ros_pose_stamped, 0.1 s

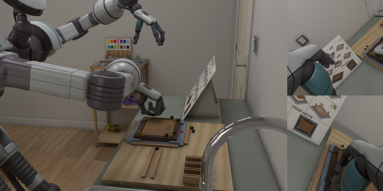R 621 209 57, 2 0 -100, 99 -13 2, 1, tips 24 43 133, 27 72 135, 9 56 81. L 553 474 371, 0 0 -100, -97 25 0, 119, tips 21 14 152, 30 -130 154, 6 -130 154. Base. Camera 855 -1153 574, -19 94 -29, 98 19 -2
right_pose: {position: {x: 0.6208, y: 0.2087, z: 0.0572}, orientation: {x: 0.753, y: 0.658, z: 0.008, w: 0.009}}
right_gripper: {position: 0.0006}
right_thumb: {thumb_x: 0.0245, thumb_y: 0.0426, thumb_z: 0.1332}
right_index: {index_x: 0.0269, index_y: 0.0718, index_z: 0.1354}
right_middle: {middle_x: 0.0089, middle_y: 0.0555, middle_z: 0.0807}
left_pose: {position: {x: 0.5531, y: 0.4744, z: 0.3708}, orientation: {x: -0.612, y: 0.791, z: 0.001, w: 0.003}}
left_gripper: {position: 0.1190}
left_thumb: {thumb_x: 0.0214, thumb_y: 0.0135, thumb_z: 0.1519}
left_index: {index_x: 0.0299, index_y: -0.1296, index_z: 0.1536}
left_middle: {middle_x: 0.0058, middle_y: -0.1301, middle_z: 0.1545}
base: {forward: 0.0000, left: 0.0000, turn_left: 0.000}

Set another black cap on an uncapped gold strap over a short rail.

right_pose: {position: {x: 0.6208, y: 0.2087, z: 0.0522}, orientation: {x: 0.753, y: 0.658, z: 0.008, w: 0.009}}
right_gripper: {position: 0.0000}
right_thumb: {thumb_x: 0.0251, thumb_y: 0.0455, thumb_z: 0.1321}
right_index: {index_x: 0.0275, index_y: 0.0685, index_z: 0.1340}
right_middle: {middle_x: 0.0090, middle_y: 0.0556, middle_z: 0.0805}
left_pose: {position: {x: 0.5528, y: 0.4748, z: 0.3705}, orientation: {x: -0.611, y: 0.791, z: 0.001, w: 0.003}}
base: {forward: 0.0001, left: 0.0001, turn_left: 0.000}
